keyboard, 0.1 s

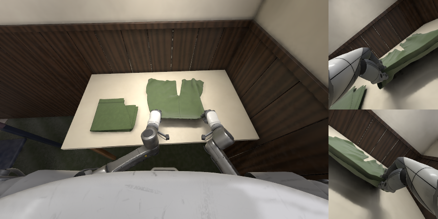R 262 686 381, -3 87 49, -6 -49 87, 0, tips 17 43 135, 26 54 136, 7 54 136, -11 52 131. L -36 685 383, 5 87 49, -8 49 -87, 0, tips 17 -41 135, 26 -53 135, 9 -55 137, -11 -51 132. Base. Camera 762, 0 84 54, 100 0 0

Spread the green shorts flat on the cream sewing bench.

R> f7 s14 k1 L> f7 s15 k1
